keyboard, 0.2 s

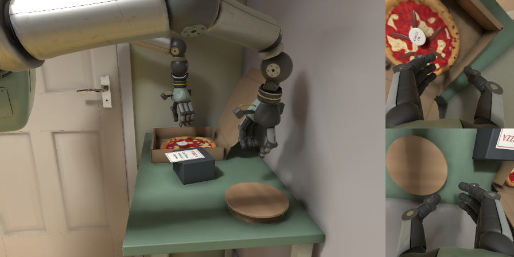R 181 292 742, -10 98 20, -44 -22 87, 36, tips 0 -28 145, 23 26 146, 0 26 146, -23 26 146. L -53 338 1181, 1 100 -1, -57 1 82, 56, tips 0 38 145, 23 -36 146, 0 -36 147, -23 -36 147. Base. Camera 440, 0 30 95, 100 0 0

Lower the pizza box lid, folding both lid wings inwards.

R> d1 s5 x1 L> d1 r3 s5 x1 B -1 -3 0.0
